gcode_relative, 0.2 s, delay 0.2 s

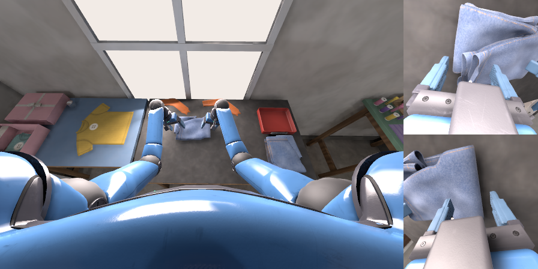R 565 -45 39, 1 28 -96, -1 -96 -28, 74. L 561 162 43, 0 -34 -94, 0 -94 34, 84. Base. Head 0 62. Camera 95 0 815, 47 0 -88, 0 -100 0

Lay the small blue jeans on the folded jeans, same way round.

T1 G91 G1 X0.2 Y0.1 Z-5.4
T2 G91 G1 X-0.4 Y0.0 Z-4.9
